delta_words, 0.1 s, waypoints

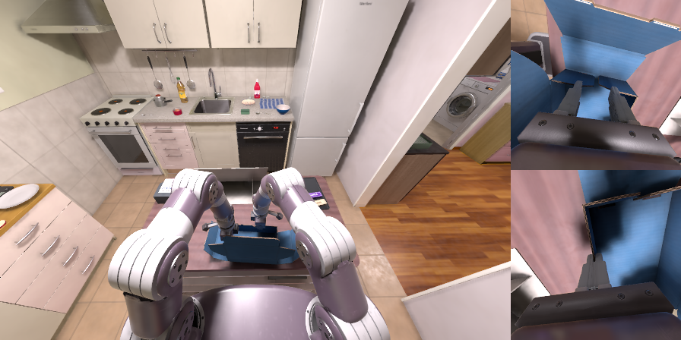R 23 805 430, -1 100 1, -5 1 -100, 3. L -121 790 362, 0 100 0, 3 0 100, 50. Base. Camera 1753, 0 69 72, 100 0 0

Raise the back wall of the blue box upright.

R down 1 away 5 cw 1 open 1 L left 3 down 6 away 3 cw 2 open 1 B500500500
